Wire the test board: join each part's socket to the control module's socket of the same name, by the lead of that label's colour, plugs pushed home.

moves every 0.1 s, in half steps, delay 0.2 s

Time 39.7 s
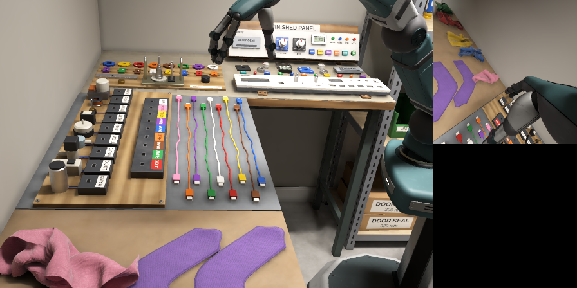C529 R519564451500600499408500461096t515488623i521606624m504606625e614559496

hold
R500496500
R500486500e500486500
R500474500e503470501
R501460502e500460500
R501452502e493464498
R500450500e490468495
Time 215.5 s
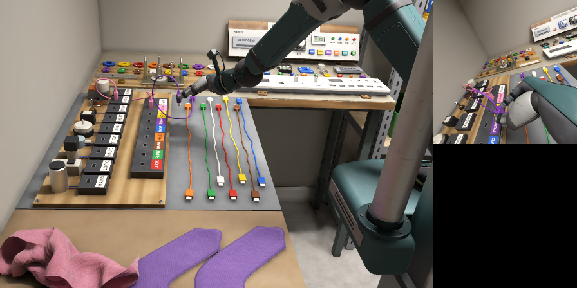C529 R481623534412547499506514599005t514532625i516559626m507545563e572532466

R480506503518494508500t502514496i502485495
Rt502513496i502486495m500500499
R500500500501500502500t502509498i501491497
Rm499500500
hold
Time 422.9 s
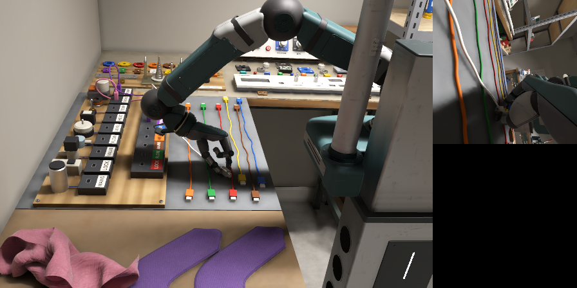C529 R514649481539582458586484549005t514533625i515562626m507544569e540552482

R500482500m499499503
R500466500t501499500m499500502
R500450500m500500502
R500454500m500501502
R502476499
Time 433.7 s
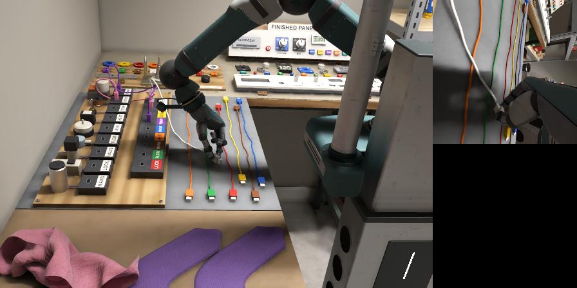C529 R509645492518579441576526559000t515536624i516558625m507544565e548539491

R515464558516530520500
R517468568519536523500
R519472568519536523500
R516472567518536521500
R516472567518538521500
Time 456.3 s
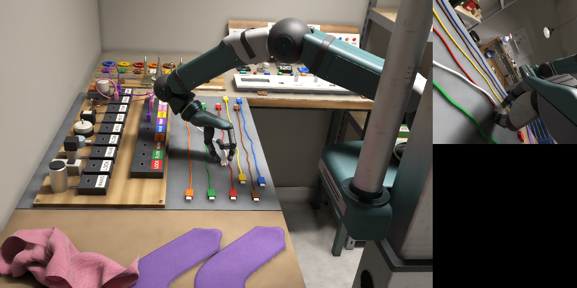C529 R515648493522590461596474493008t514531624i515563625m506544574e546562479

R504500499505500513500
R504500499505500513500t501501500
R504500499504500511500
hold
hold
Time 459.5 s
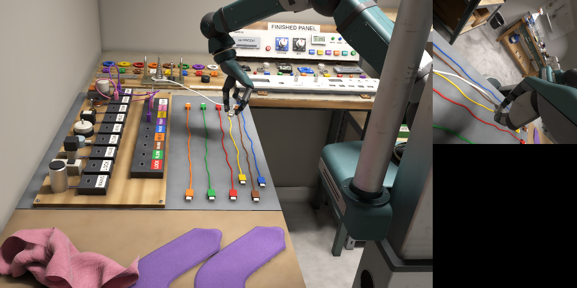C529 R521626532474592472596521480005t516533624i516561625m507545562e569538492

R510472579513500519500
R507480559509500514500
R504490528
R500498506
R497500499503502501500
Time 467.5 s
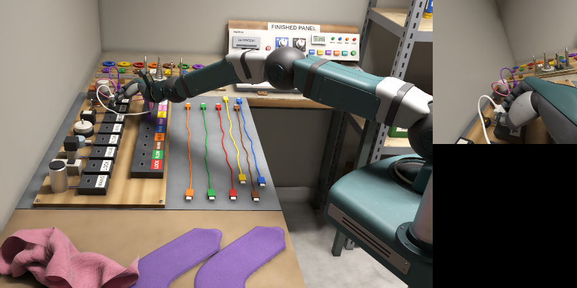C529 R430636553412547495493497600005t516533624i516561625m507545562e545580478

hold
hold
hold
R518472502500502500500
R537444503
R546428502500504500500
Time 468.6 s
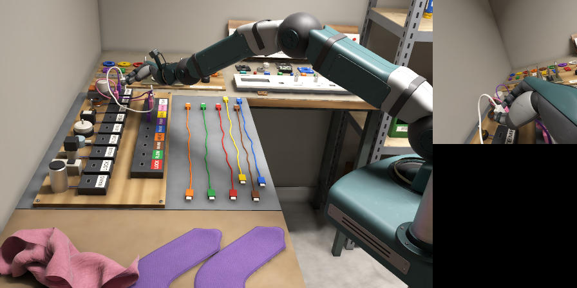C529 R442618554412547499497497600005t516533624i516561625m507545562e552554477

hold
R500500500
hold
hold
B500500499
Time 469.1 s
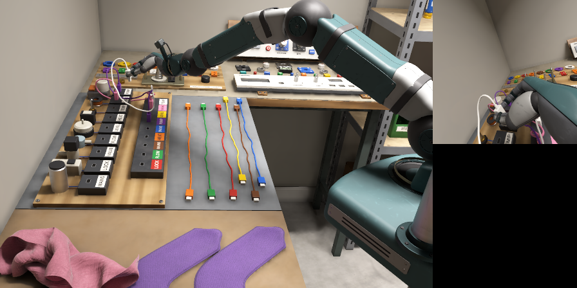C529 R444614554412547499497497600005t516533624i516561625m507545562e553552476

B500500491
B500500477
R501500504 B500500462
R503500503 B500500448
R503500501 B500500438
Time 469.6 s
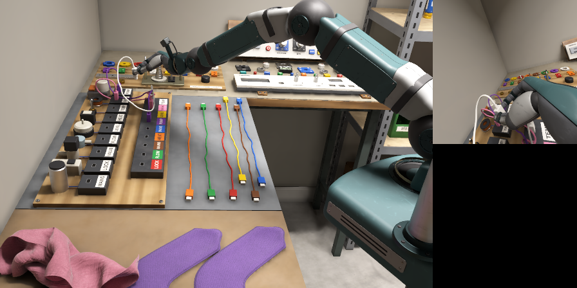C529 R453614565412547505503497600005t516533624i516561625m507545562e557552480

B500500431
R501500502 B500500428
B500500429
B500500432
B500500439
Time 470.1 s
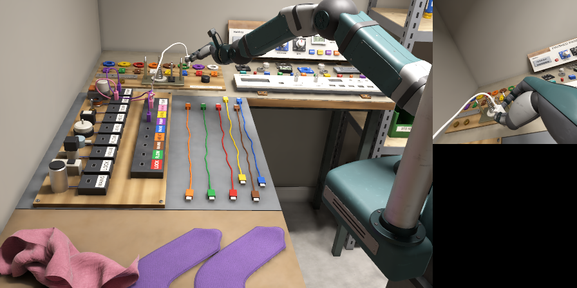C529 R496615602416547527528497596005t516533624i516561625m507545562e576553494

B500500448
B500500461
R499498498 B500500476
B502500491
R497500497 B511500499
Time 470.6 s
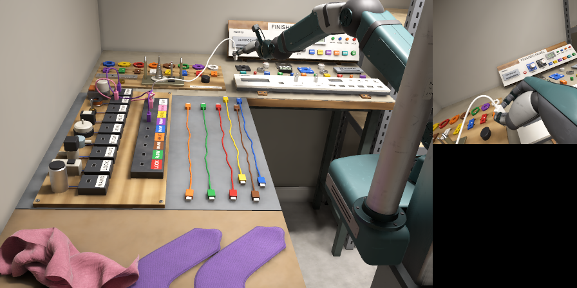C529 R530614621422547541544497590005t516533624i516561625m507545562e590552501

B525500501
R500504506 B537500501
B539500500
B529500500
B512500501
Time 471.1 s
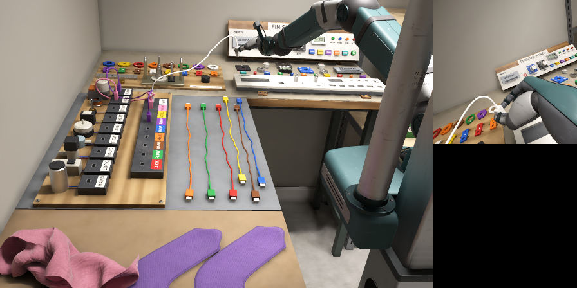C529 R529615635422547541544497590005t516533624i516561625m507545562e589552515

B501500509
B498500523
R497500499 B499500539
B500500551
R499500498 B500500561
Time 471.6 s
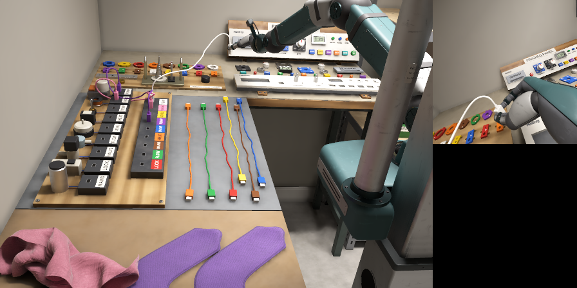C529 R520614633420547537540497591005t516533624i516561625m507545562e586552517

R499498498 B500500569
B500500572
B500500572
R502500499500500500500 B500500569
B500500562
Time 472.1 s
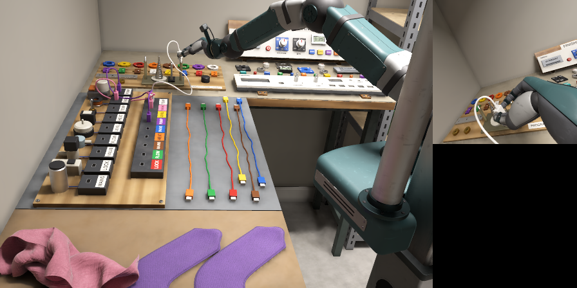C529 R474614603413547517517497598005t516533624i516561625m507545562e568552507

B500500552
R501500502 B500500540
B500500525
R501500504 B500500510
R503500503
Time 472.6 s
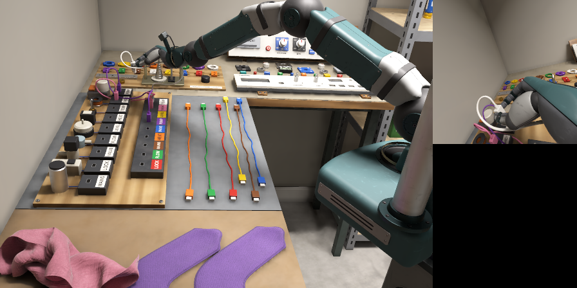C529 R443614571412547499497497600005t516533624i516561625m507545562e553552494

hold
hold
hold
R503520469500496500500
R505538438502494499500
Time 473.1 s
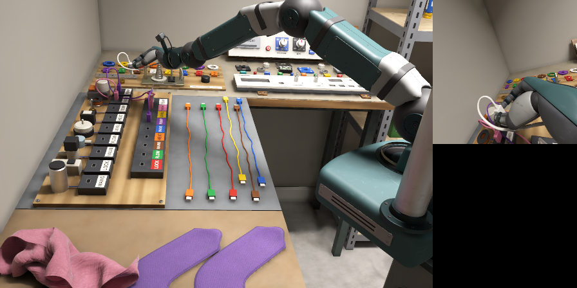C529 R443614570412547499497497600005t516533624i516561625m507545562e552552493

R507546425502492499500
R505542428503492501500
R502526454
R499510481500498500500
hold
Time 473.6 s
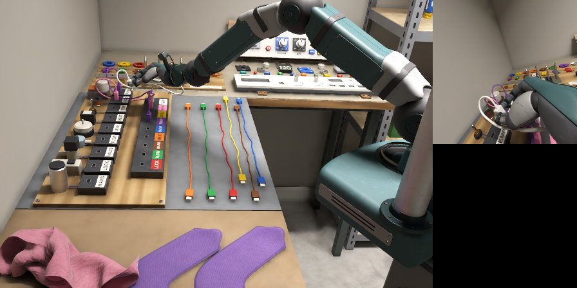C529 R444624555412547494491495599005t516533624i516561625m507545562e551549489

hold
hold
hold
hold
R489512500500498500500
R478526499
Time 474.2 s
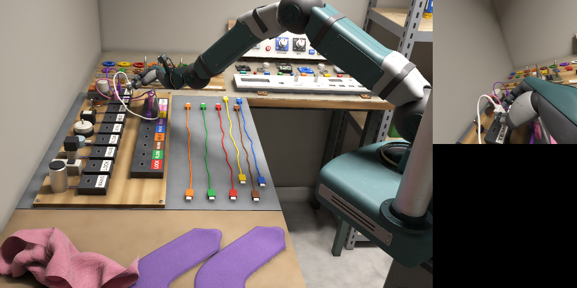C529 R444625554412547494491495599005t516533624i516561625m507545562e550549488

R468542499501496497500
R461544499
R463536499500498500500
R470522498499498503500
R477510500
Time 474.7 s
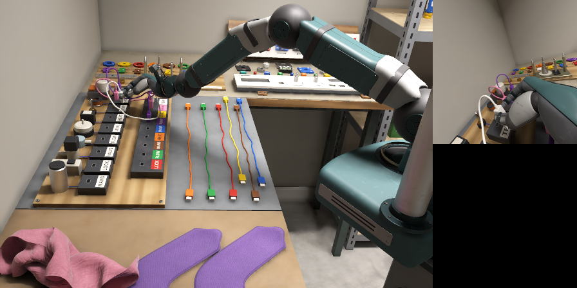C529 R436634553413548492488495599005t516533624i516561625m507545562e545561489

R481506501
R485502499500498500500
R489502500
R494500500
hold
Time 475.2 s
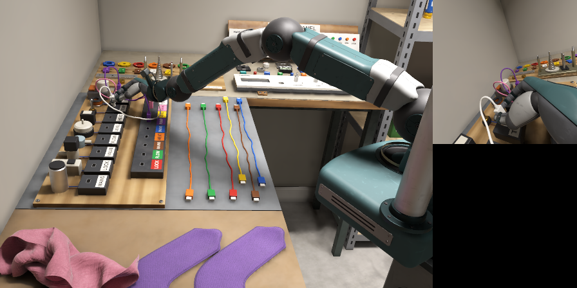C529 R431636553412547490487496599005t516533624i516561625m507545562e543566489

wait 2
R503502501
R503504501
R502506499
R500506500
hold
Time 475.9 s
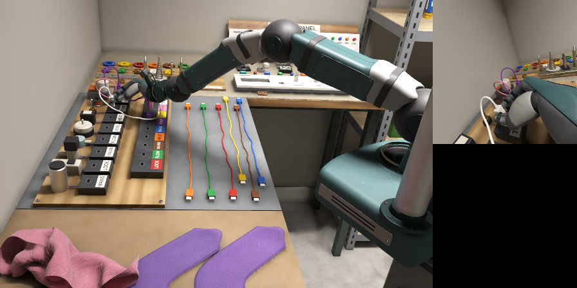C529 R430636553412547490487495599005t516533624i516561625m507545562e543567489

R500504500
R500504500
hold
hold
R502502499499500498500
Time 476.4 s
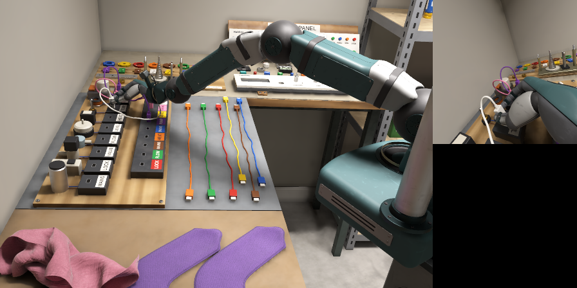C529 R431637553412547490487495599005t516533624i516561625m507545562e543567490

R504502499
R506502498
R504502499500500500500
hold
R499504498
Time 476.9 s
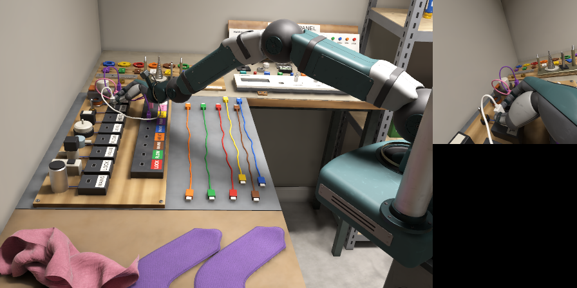C529 R431637553413548490487496599005t516533624i516561625m507545562e543567490

hold
hold
R499502498t499514495i502486495
R499498498
R499498496
hold
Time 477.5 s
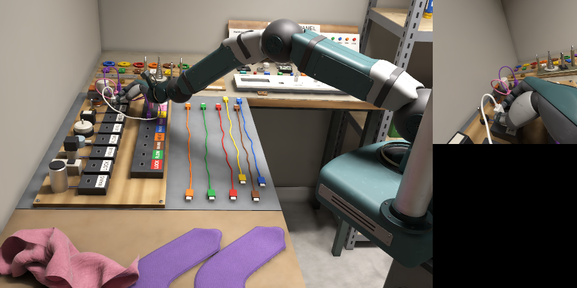C529 R432637553413549490487496599005t516533624i516560625m507545562e543566490

hold
R500500496
hold
R499502498
R499504498
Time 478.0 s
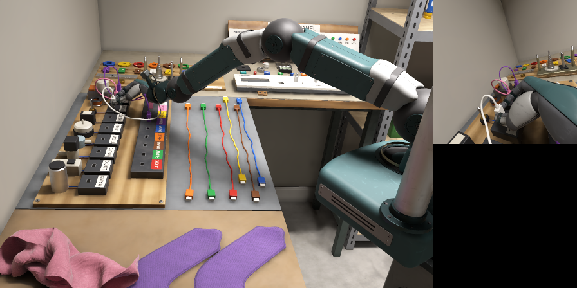C529 R432637553413548490487496599005t515533624i516561625m507545562e543566490

R499506498
Rt502514496
hold
hold
R500504500t502516495i503484495
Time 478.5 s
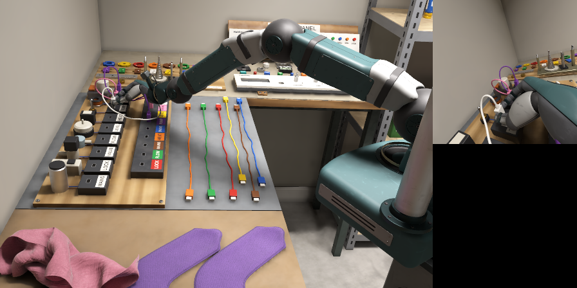C529 R432638553413548490487496599005t515533624i516560625m507545562e543566490

R498506501
R499508498i503484494
R499510496t501517495
R499510498
R500512500
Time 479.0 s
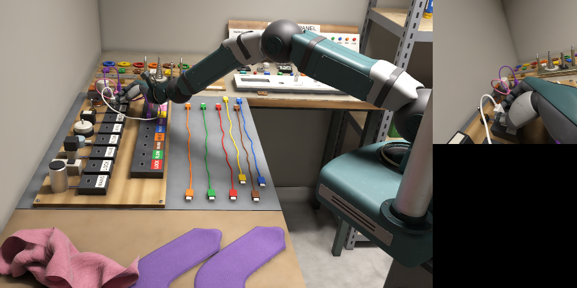C529 R432638553413548490487495599005t517533624i517560625m507545562e543567490

R499512498
R499514496
hold
R499514498499500498500
hold
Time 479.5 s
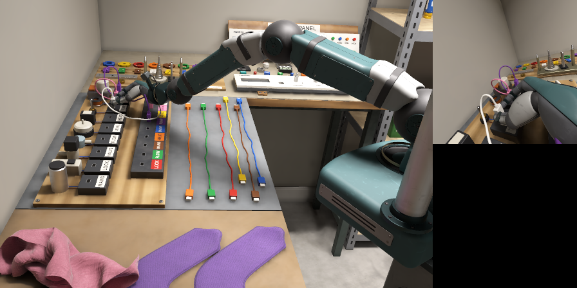C529 R432638553413548490487495599005t517533624i517560625m507545562e543567490

hold
hold
R500504500t499512496i501488496
R500498500t499504499i500496499
R500498500t500499500i500501500
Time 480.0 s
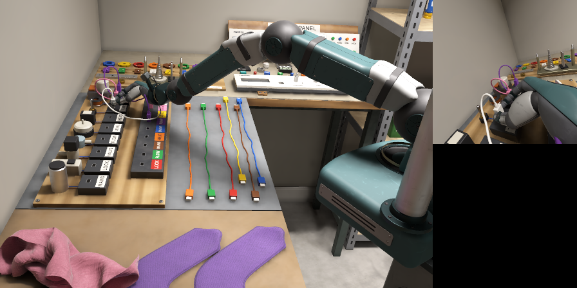C529 R432639553413548490486495599005t518533624i517560625m507545562e543567490

Rt500497500i500503500
Rt500496500i500504500
R499498498
R497490497t500497500m500499502
R495482498t499498500m500499507
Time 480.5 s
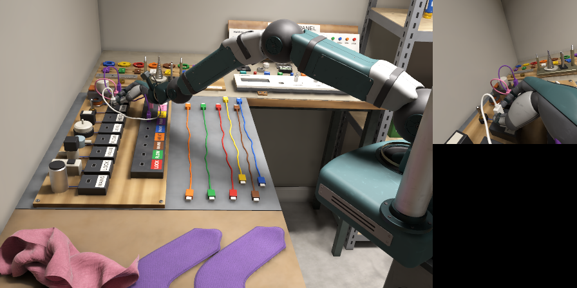C529 R432638553413549490487496599011t517529625i516564625m507545562e543567490

R492476496i499501500m500499509
R493476498t498499500m500499507
R496486500m500500505
Rt499500500
R499500498
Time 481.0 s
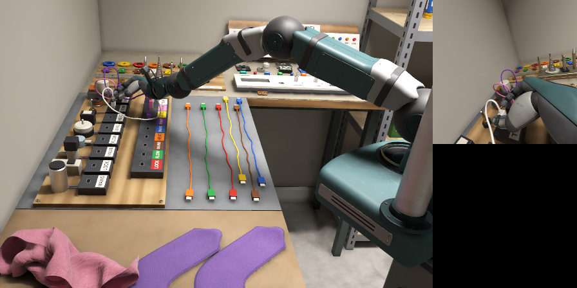C529 R431633553413549490486496599013t516527625i515566625m507543571e544564489

Rm499500501
hold
Rm500500501
Rt500506500i500495500
hold
Rt500506500i500494500
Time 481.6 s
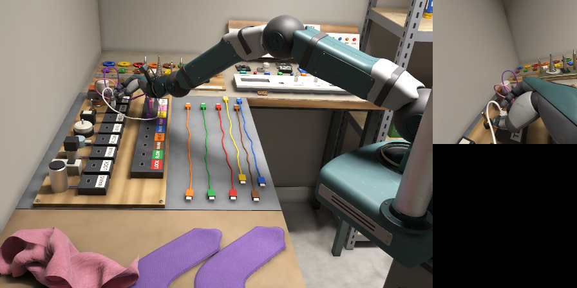C529 R431633553413549490486496599013t515527625i515566626m506543574e544564489

Rt500505500i501494500
Rt500505500i501495500
Rt500503499i501496499
Rt500509497i501491497m500500498
Rt500503499i500497499m499500500
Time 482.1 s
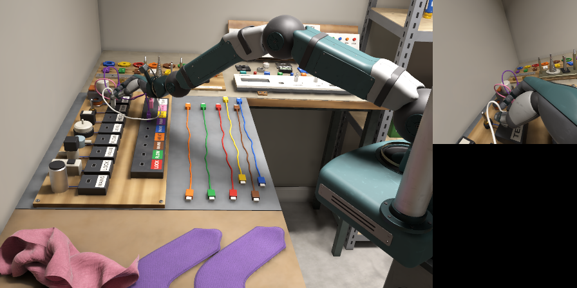C529 R431633553413549490486496599000t516536625i516557626m506543574e544564489

Rt500507498i501493498m500500498
Rt501509497i502491497m500500497
Rt500505499i501495499
Ri500496499m500500497
R500502500t500504499m500500497
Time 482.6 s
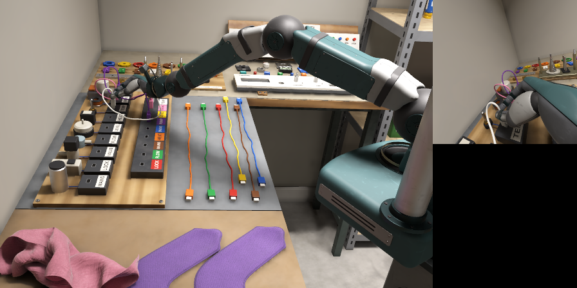C529 R431633553413549490486496599000t516538624i517554625m506544571e544564489

R500504500500500500500i500497499m500500497
R502508499t500503499
R502514499
R502520499
R500526500i500498499
R500528500t498502500i500499500m500500501
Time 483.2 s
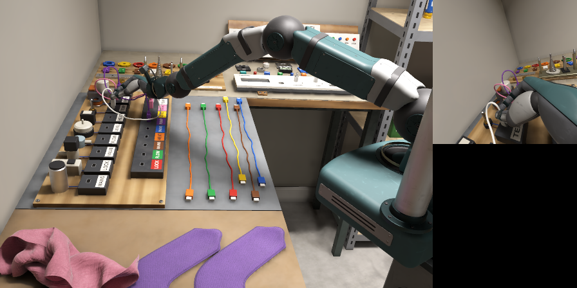C529 R431634553413548490486495599000t516538624i516554625m506544567e543565489

R502532499m500500502
R502534499t498503499i500498499
R500528500i500497499
Ri500498499m500500501
R498528501t496502500i500498500
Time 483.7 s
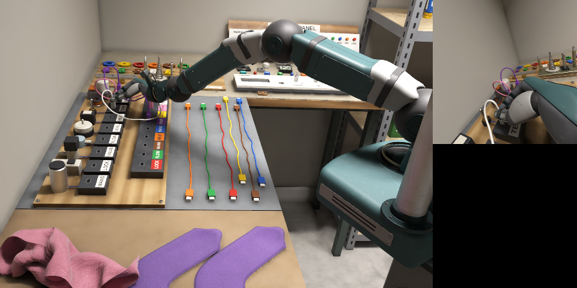C529 R431636553412547490486495599000t519538624i517555625m506544569e543567490

R498524501t496503499i500497499
R498518501t496504499i500496499
R498510501t496503499i500497499m500500499
R498502501
R498498501t497502499i500498499m500500501
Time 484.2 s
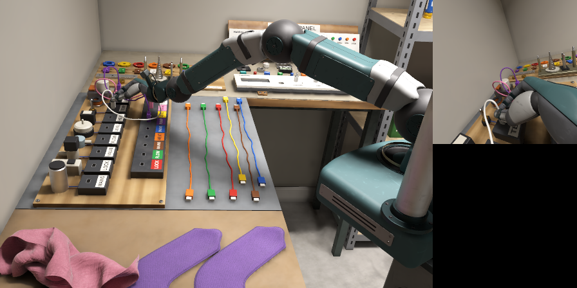C529 R431636553413548490486495599000t519538624i517555625m506544570e543567490

Ri500498500
R500500500
Rt498502500m500500501
Ri500498499
Rt498501500i500499499m500500501
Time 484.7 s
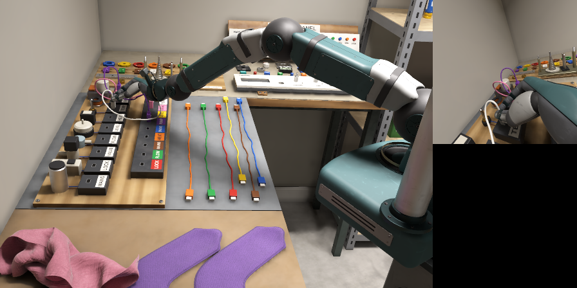C529 R431636553413549490486496599000t517538624i516555626m506543571e543566489

R500500500t498496500i499504500m500500502
Rt498492500i499508500m500500502
Rt498491500i499509500m500500502
R500498500t499492500
R500496500m500500501
R500496500t500499500
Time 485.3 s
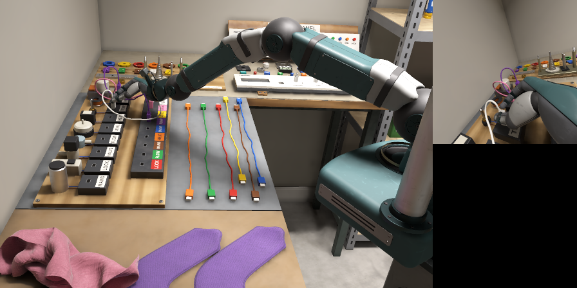C529 R431636553413549490486496599007t515531625i515562625m506544573e543566489

hold
hold
R507494502t500499500i500502500
R513488501
R525478504500502500500
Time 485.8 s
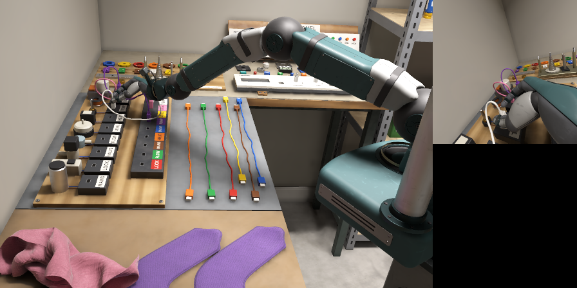C529 R431635553413549490486496599012t515528625i515565626m506544574e543565489

R537470503500504500500t500499500
R560456501500504500500
R583446499500506500500
R605440496500508500500
R618440495500510500500
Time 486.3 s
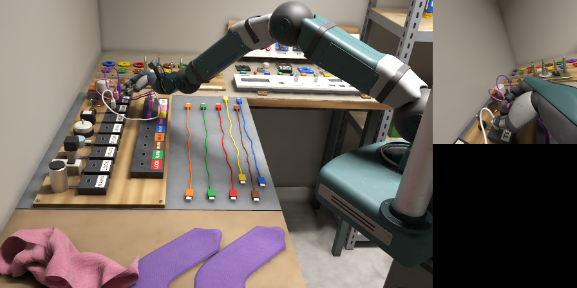C529 R440628554413549492489496599014t515527625i515567626m506544574e548554489

R622440491500510500500
R623442487497512497500
R616448472481512494500
R598456453464514490500
R560476431446514481500
